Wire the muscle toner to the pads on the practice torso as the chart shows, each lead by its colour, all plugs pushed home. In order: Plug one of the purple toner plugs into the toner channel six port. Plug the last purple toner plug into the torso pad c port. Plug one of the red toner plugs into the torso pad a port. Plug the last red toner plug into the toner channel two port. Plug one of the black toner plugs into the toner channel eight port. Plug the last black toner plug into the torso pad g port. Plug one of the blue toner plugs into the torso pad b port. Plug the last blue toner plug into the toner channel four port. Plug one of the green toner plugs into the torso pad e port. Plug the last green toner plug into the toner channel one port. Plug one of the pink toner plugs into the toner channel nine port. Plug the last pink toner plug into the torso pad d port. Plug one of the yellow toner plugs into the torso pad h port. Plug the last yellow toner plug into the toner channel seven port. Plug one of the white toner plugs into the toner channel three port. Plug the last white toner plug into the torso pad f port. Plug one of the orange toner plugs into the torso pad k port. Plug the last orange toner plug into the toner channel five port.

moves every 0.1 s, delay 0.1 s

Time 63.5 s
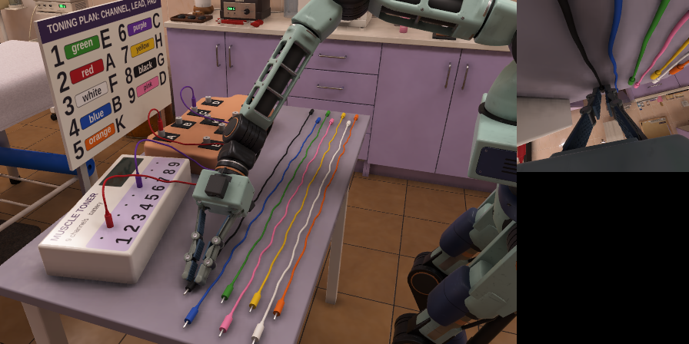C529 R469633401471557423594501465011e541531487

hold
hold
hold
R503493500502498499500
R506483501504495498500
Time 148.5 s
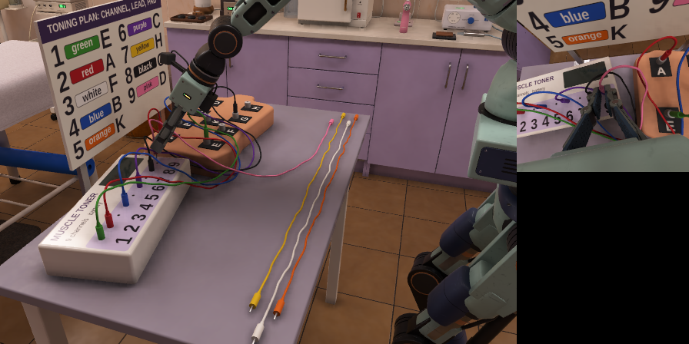C529 R441606477444582508514500599010e551497466

hold
hold
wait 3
R501502501500500501500
R501504501501500502500
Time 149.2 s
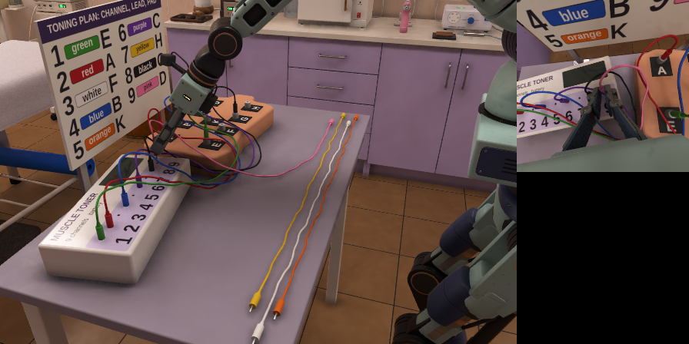C529 R441607477444582508514500599010e551498466

R500505501
R500506499
R500508500
R500510500
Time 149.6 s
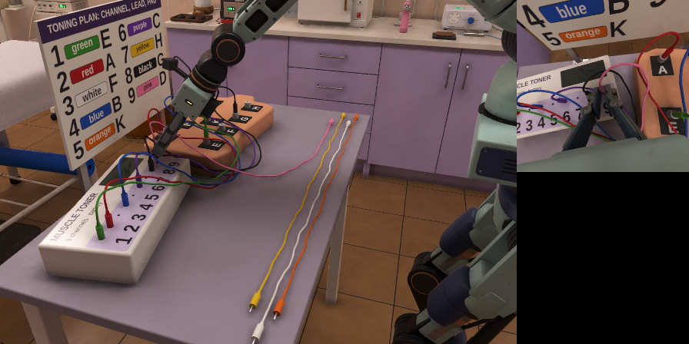C529 R442609478442581508514500599010e551498465

R501512500
R502515500
R503515500
R503517500
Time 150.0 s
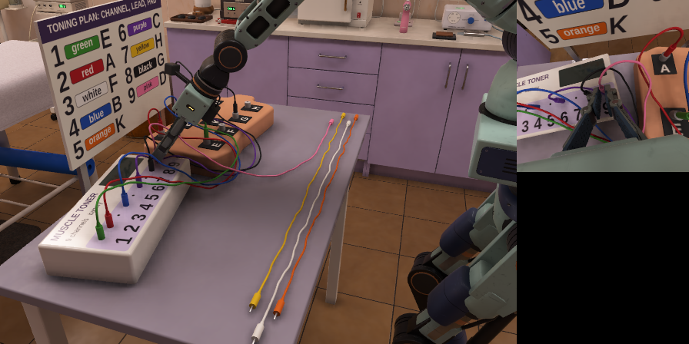C529 R442611478441580509514500599010e550500465

R503517500
R503512500
R502508500
R501504500
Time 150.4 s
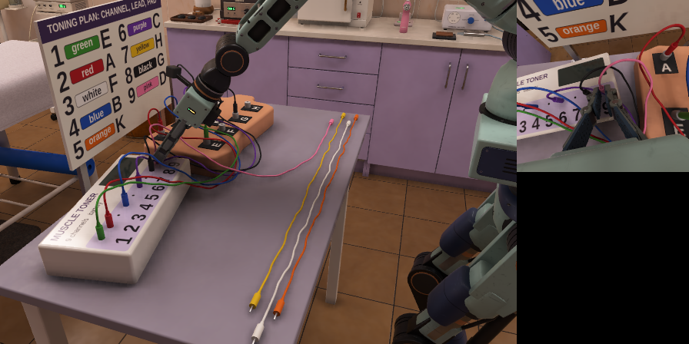C529 R442612478440580509514500599010e549500464

R500501501
R500500501
hold
hold
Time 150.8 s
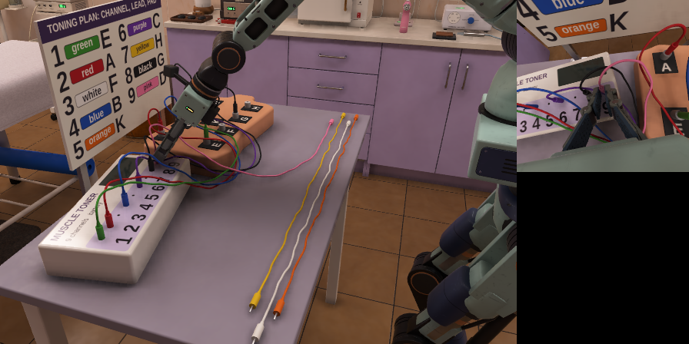C529 R442612478442581508514500599010e549500465

R500499500500500500510
R500499500500500500509
hold
R500500500
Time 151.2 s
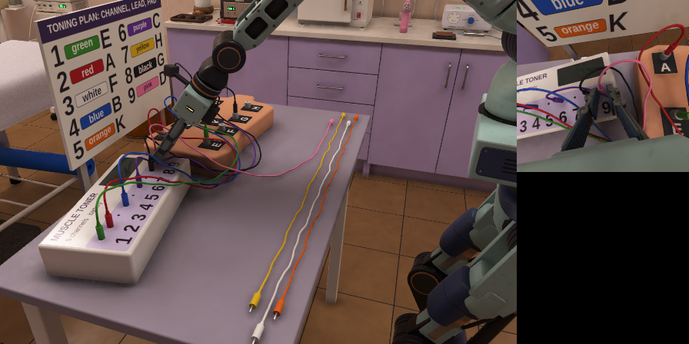C529 R442612478442581508514500599019e549500465

hold
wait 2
R505493499
R510484499500499499521
R515474502499497497500
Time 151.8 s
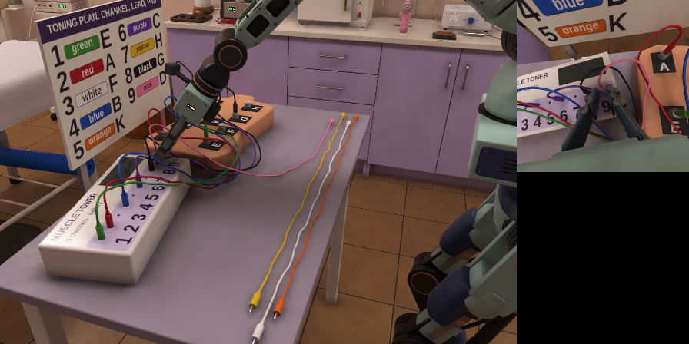C529 R443610478442581508514500599019e550499465

R519470508499495494500
R523469515499493491500
R526472518499490489500
R528476523499489487500
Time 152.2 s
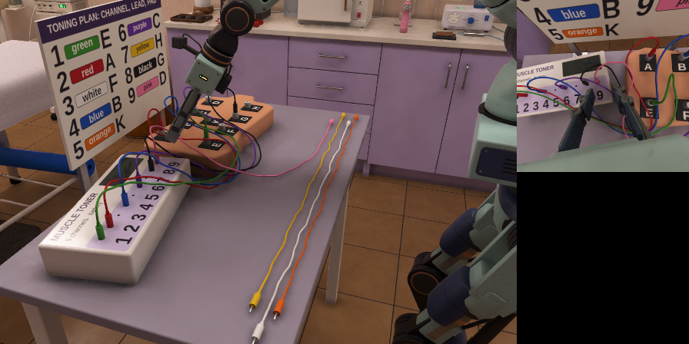C529 R452598482450587503505499600040e558490473

R530481526499488486500
R531486528500488486500
R533490529501487485500
R534492530502487485500
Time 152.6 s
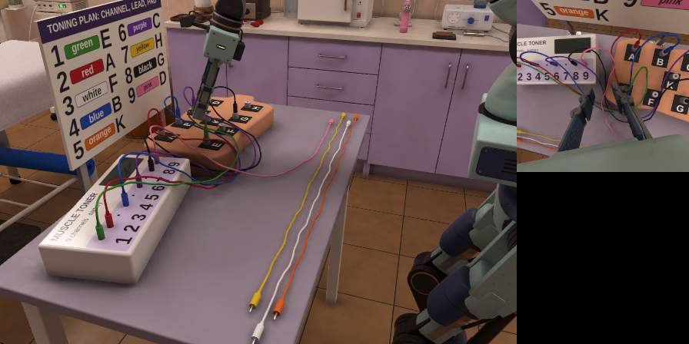C529 R465590493468595497488499599040e565486486

R535495531502488486500
R536497531503488486500
R536498530504488486500
R535498530505487486500
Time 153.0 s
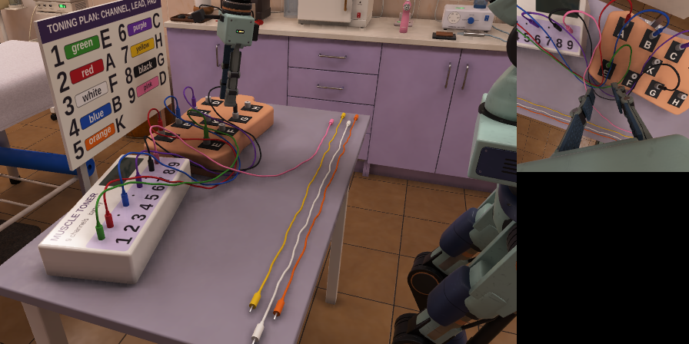C529 R480588506488599497470500595040e568487492

R536499531505488486500
R536499530506488486500
R536499530507488486500
R536500529507487487500
